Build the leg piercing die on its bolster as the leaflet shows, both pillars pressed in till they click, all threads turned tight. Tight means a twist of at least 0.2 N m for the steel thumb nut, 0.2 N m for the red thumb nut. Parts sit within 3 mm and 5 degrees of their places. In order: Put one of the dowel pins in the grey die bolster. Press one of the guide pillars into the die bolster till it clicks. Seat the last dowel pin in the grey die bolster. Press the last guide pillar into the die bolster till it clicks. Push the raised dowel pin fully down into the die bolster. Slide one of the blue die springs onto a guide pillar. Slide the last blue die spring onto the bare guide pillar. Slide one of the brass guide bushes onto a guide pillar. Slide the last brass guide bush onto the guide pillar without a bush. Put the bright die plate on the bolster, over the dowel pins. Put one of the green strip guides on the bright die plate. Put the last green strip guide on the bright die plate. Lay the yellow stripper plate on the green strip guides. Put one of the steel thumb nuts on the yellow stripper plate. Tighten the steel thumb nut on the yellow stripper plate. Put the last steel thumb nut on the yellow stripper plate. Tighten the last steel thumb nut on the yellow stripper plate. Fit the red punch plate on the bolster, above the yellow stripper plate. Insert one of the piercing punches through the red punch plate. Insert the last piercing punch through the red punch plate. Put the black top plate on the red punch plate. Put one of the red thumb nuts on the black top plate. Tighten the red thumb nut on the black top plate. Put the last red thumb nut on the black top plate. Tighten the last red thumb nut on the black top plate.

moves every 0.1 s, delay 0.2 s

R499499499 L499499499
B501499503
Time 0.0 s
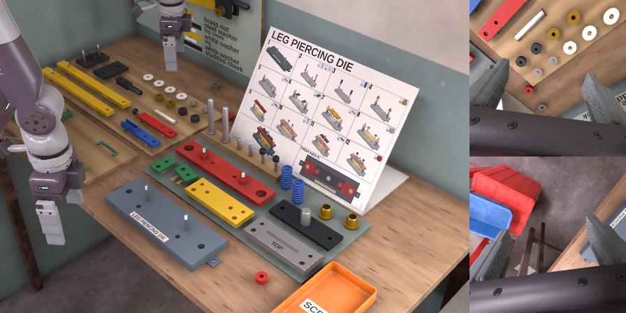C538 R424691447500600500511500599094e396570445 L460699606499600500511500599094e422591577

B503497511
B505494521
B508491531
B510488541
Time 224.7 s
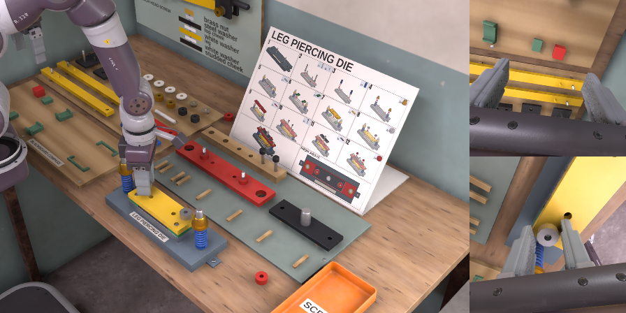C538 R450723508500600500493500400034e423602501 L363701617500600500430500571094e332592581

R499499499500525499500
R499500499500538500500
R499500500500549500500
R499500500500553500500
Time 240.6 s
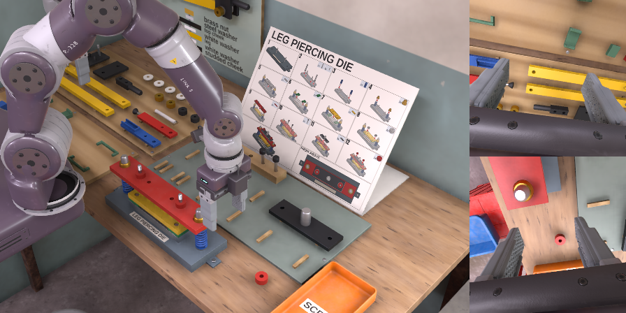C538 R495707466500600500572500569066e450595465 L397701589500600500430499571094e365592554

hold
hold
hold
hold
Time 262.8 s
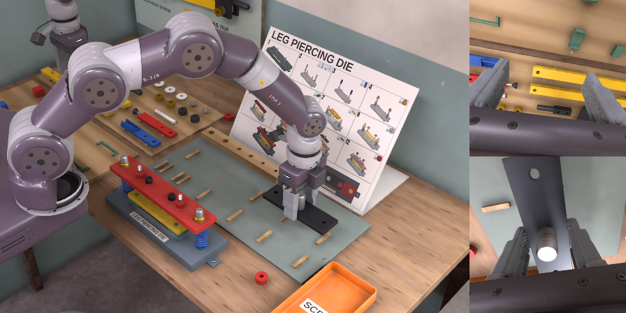C538 R531721489501600500572500569049e479618477 L398701588500600500430500571094e367592552

R449477510
R448480510
R447482510
R447482511
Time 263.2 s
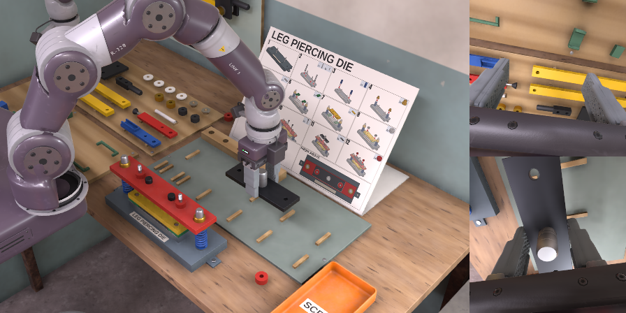C538 R510710493501600500572499569049e463603478 L398701588500600500430500571094e367592552

R447483511
R447486510
R450488509
R460492507
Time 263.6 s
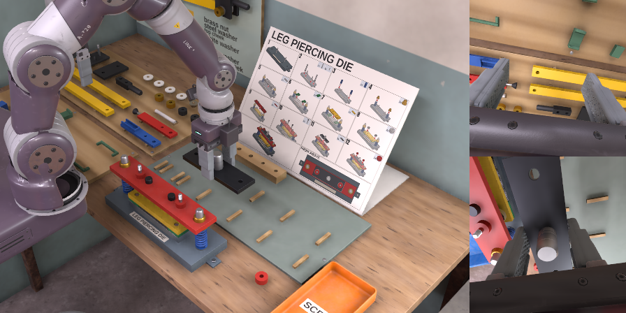C538 R487703499501600500572500569049e447593478 L398701588500600500430500571094e367592552

R471496505
R484498502
hold
hold
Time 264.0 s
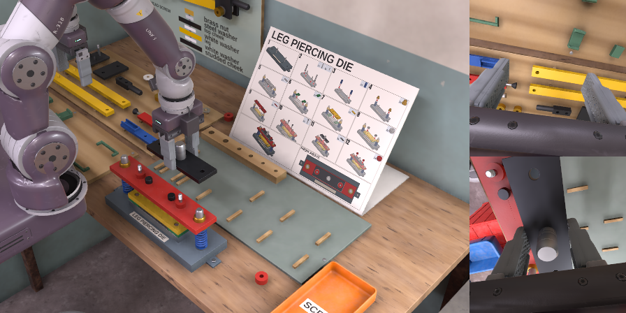C538 R470700502501600500572500569049e435588477 L398701588500600500430500571094e367592552

hold
R493499494
R487500488
R484501485
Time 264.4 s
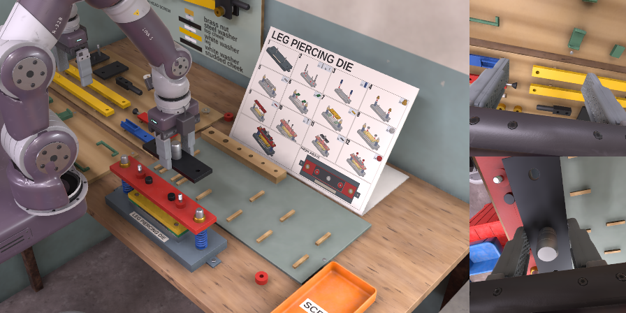C538 R469700502500600500572500569049e434588477 L398701588500600500430500571094e367592552

R484501484
R487503486e497495496 Le500501500
R489505489e500497499
R494507494e503500501
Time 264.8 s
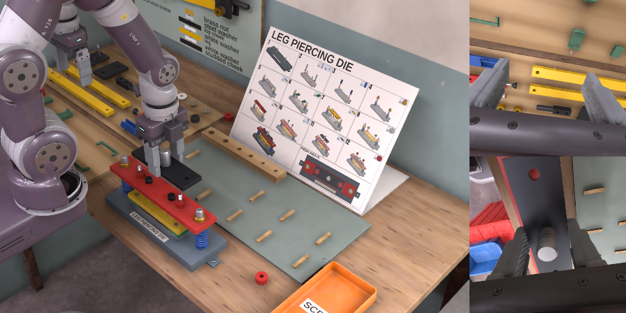C538 R463701497500600500572500569049e430587473 L398701588500600500430500571094e367592552

R497508498e506504504
R499507500e507504506
R500507500
R500508499
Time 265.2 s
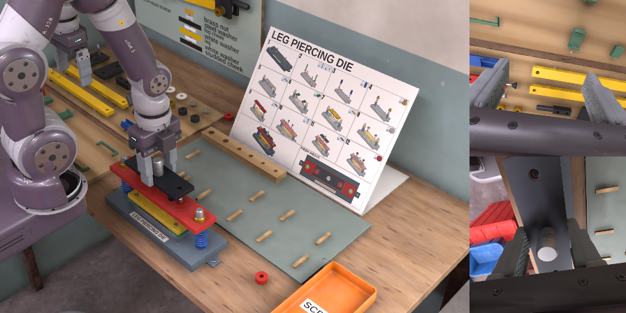C538 R460704494500600500572500569049e432587474 L398701588500600500430500571094e367593552

R499509499
R499507499
R499505499
hold
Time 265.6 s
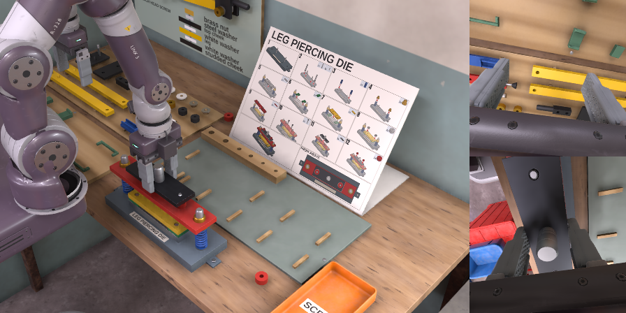C538 R460709494500600500572500569049e435589477 L398701588500600500430500571094e367593552

hold
R500499500
hold
R499500500500500500511
hold
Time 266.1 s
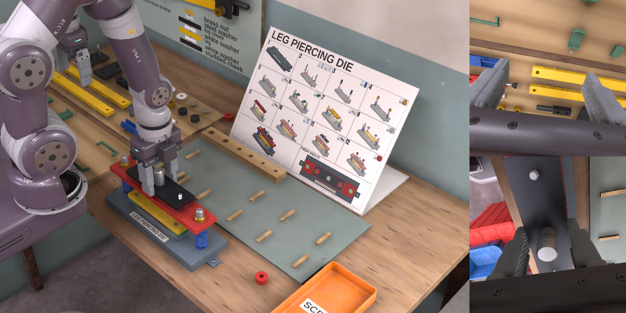C538 R460710494500600500572500569049e437590478 L398701588500600500430500571094e367593552

hold
hold
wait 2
R501489499501498500500
R503480497501496500500
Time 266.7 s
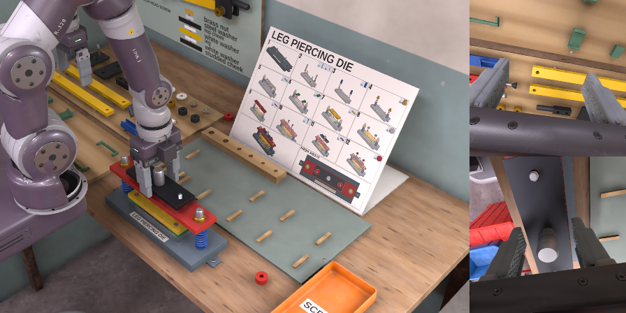C538 R460710494500600500572500569060e437590478 L398701588500600500430500571094e367593552

R512480489500492500500
R523484481499487500500
R531492475500484500500
R534501472500482500500
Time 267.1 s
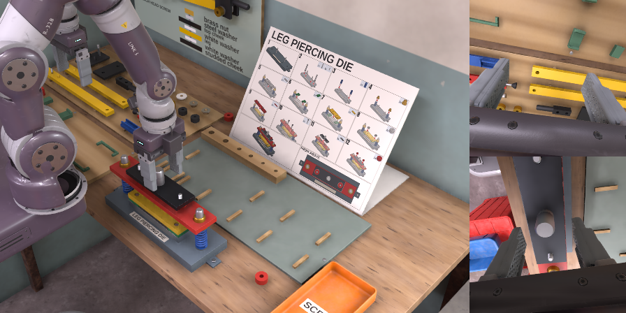C538 R464703491500600500565500576060e433587473 L398701588500600500430500571094e367593552

R536506472499482499500
R536508472499482499500
R535511471499481500500
R534513471499481499500
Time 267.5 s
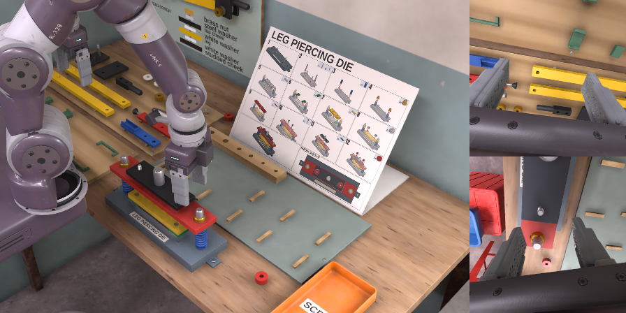C538 R479704479500600501543499590060e440588469 L398701588500600500430500571094e367593552

R534515472499482499500
R534516473499482499500
R533519474500482499500
R531522474500482499500
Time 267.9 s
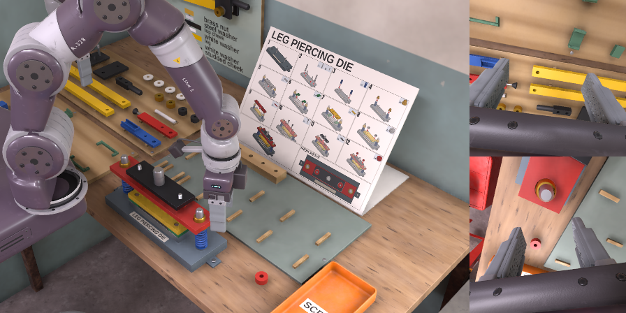C538 R494710466499600500516500599060e454594465 L398701588500600500430500571094e367593552

R529525475499482499500
R526526479499483499500
R517525486499486499500
R509521492500490499500
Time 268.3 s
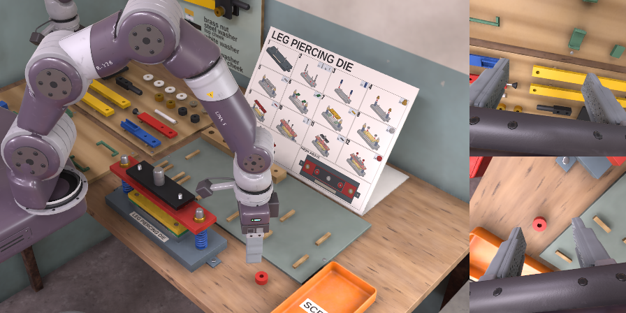C538 R508720455499600501488499599060e467604459 L398701588500600500430500571094e367593552

R503511496500495499500
hold
R499500500
hold
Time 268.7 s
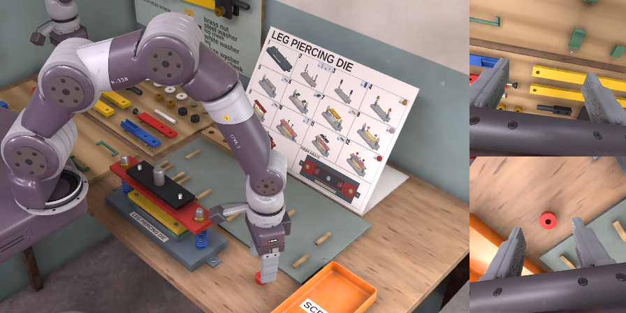C538 R512727452500600500476500597060e474612456 L398701588500600500430500571094e367593552

R499500500500500500481
R499506500
R499513500
R499516500
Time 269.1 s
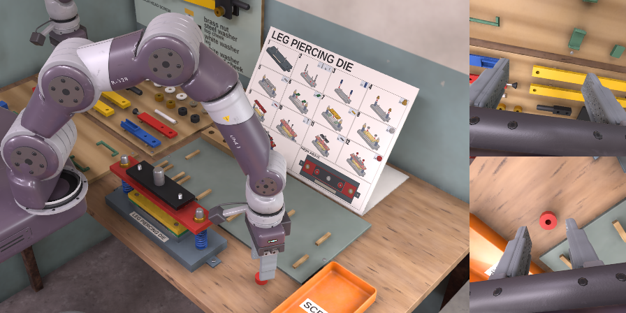C538 R512728452500600500476500597041e474612456 L398701588500600500430500571094e367593552

R498516500
R499513500
R499508500
R498504500
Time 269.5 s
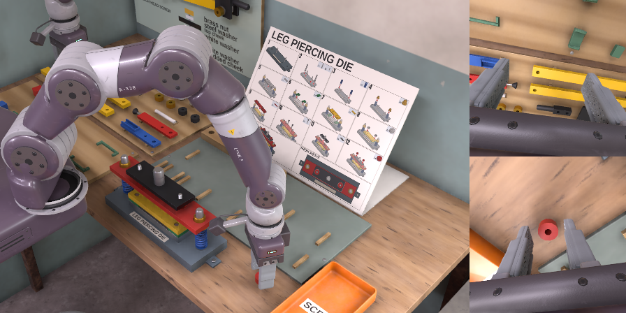C538 R512735452499600500476500597041e477617456 L398701588500600500430500571094e367593552

hold
hold
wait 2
R499498500500500499460
R499499500500500499460
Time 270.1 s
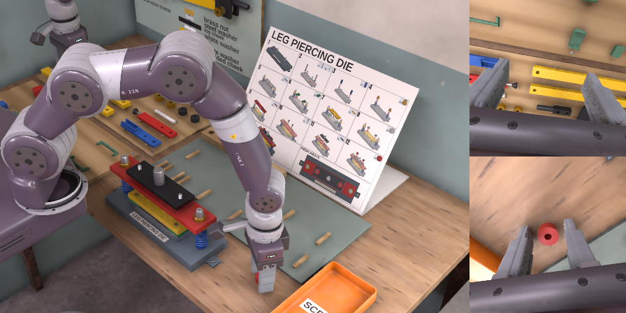C538 R512737452500600500476500597041e478619456 L398701588500600500430500571094e367593552

R499499500500499500470
hold
R499499500500500500500
hold
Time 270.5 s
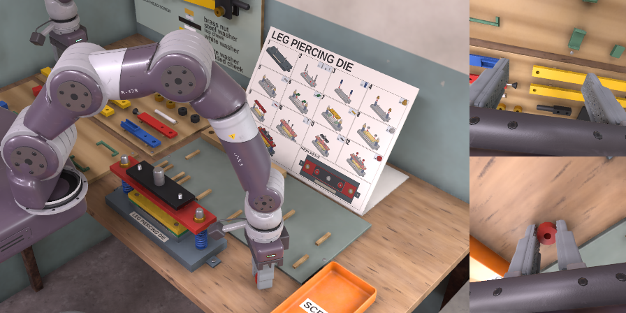C538 R512737452500600500476500597024e478619456 L398701588500600500430500571094e367593552

hold
R499487500
R498474500500499500500
R496463501500495500500
R493457504500490500500
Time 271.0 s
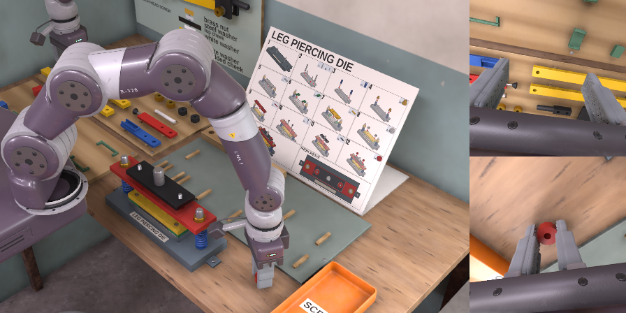C538 R512735452500600500476500597024e477617456 L398701588500600500430500571094e367593552

R487457509500485501500
R480460514500482501500
R473465519500482501500
R469470522500482501500
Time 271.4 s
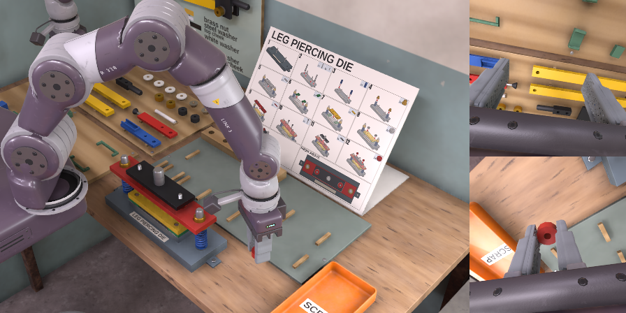C538 R509718454501600500462500593024e467604458 L398701588500600500430500571094e367593552

R466475523500481501500
R464479524501481500500
R463484526501481501500
R462487526500481501500
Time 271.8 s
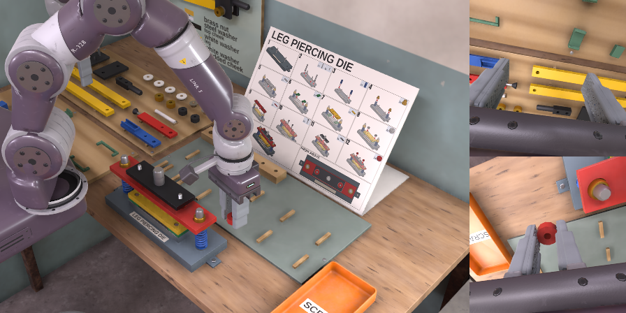C538 R496705464501600499438501579024e453593463 L398701588500600500430500571094e367593552

R462491526500482501500
R464496525501483501500
R471502520501485501500
R480507513501489501500
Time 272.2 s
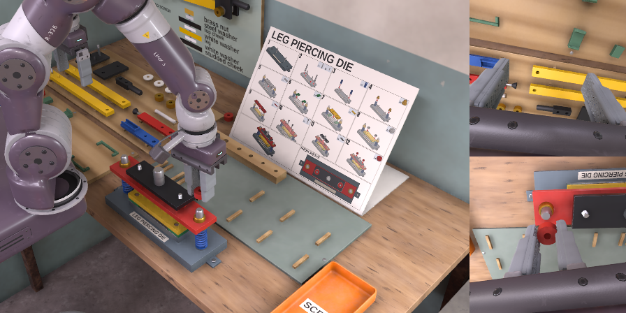C538 R480699475501600499419501558024e438587467 L398701588500600500430500571094e367593552

R490506507
hold
R499500500500499500500
hold
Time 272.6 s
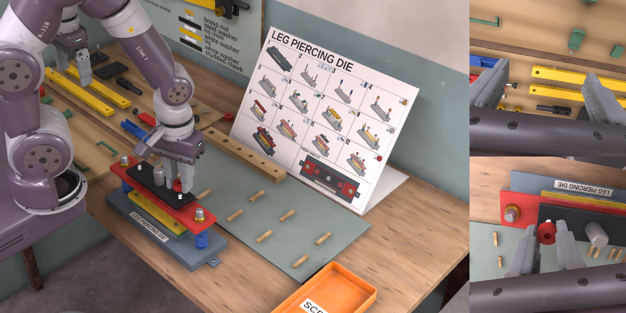C538 R471701482500600500411500545024e434586469 L398701588500600500430500571094e367593552

hold
R499505500
R499510500
R500511500
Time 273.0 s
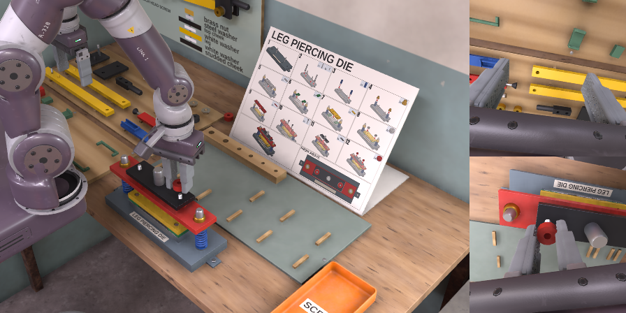C538 R471701482500600500410500544024e435586469 L398701588500600500430500571094e367593552

R500508500
R499504499
R499501499
hold
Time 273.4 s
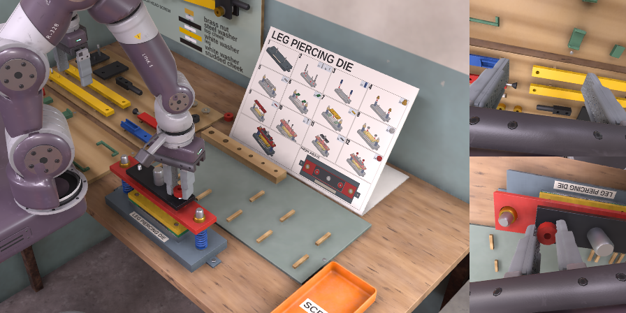C538 R471706482500600500410500544024e438588471 L398701588500600500430500571094e367593552

hold
R499500499500520500500
R499501499500539500500
R499501499500546500500
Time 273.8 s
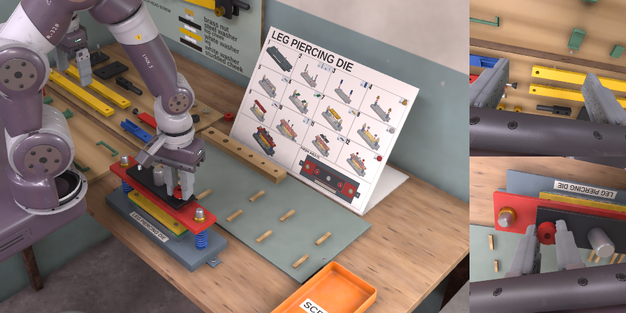C538 R471706482500600500412500548023e439588471 L398701588500600500430500571094e367593552

R499500499500548500500
R499500500500549500500
R499501500500549500500
R498501500500549500500
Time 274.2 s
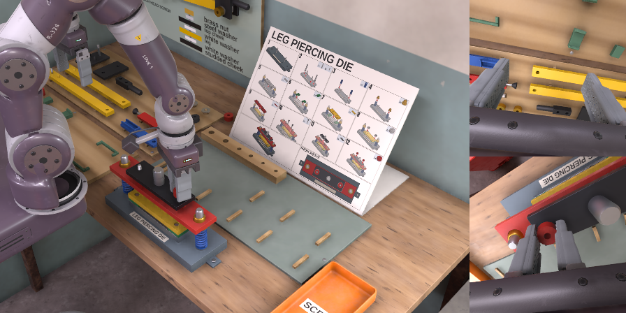C538 R472706482500600500464500593023e439588470 L398701588500600500430500571094e367593552

R498501500500549500500
R499501500499549500500
R499501501499549500500
R498501501500549499500
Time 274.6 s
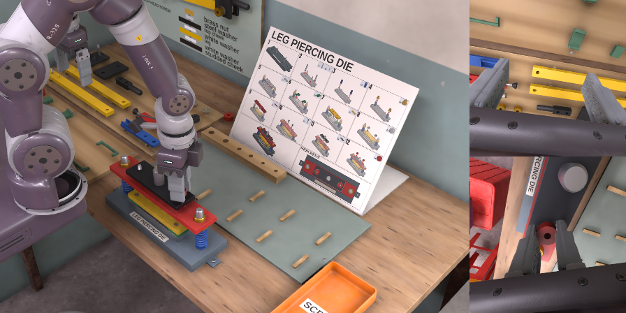C538 R472706482500600500537500593023e439588470 L398701588500600500430500571094e367593552

R499501501500549499500
R499501500500549500500
R499501501500549500500
R499501501500549499500
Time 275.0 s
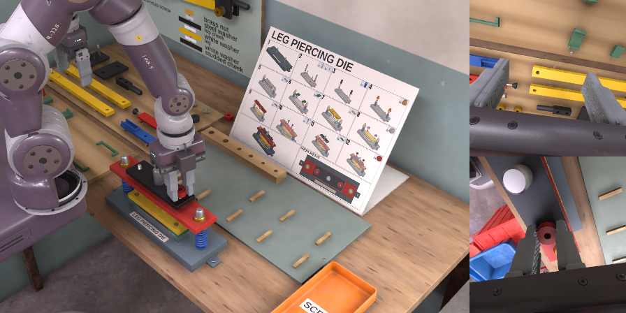C538 R471706482500600500590500543023e439588471 L398701588500600500430500571094e367593552

R500501501500549500500
R500501501500549500500
R500501501500548499500
R500501501500548499500
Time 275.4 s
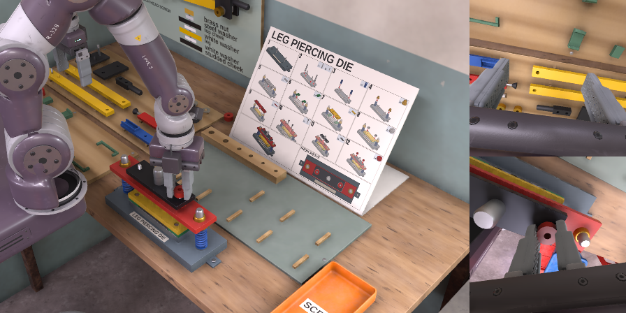C538 R471706482500600500595500470023e439588471 L398701588500600500430500571094e367593552

R501501501500546500500
R501500500500529500500
hold
hold
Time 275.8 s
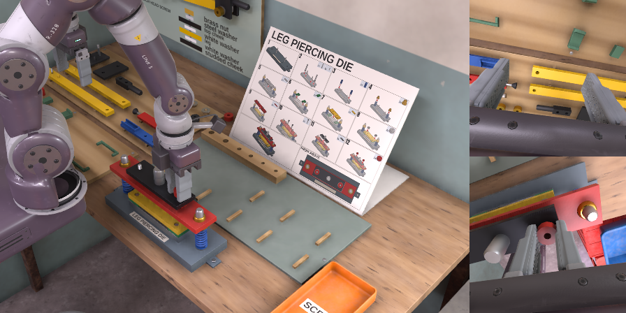C538 R471706482500600500556500417023e439588471 L398701588500600500430500571094e367593552

hold
R501501500500488500511
R501501500500475500500
R501500500500462500500
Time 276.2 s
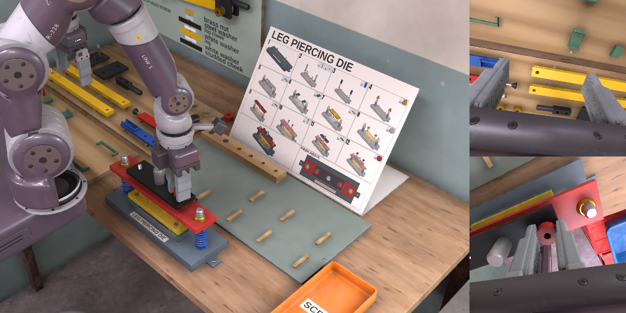C538 R471706482500600500555500416023e439588471 L398701588500600500430500571094e367593552

R500499500501452500500
R499499499501448500500
R499499499500448500500
R499499500500448500500
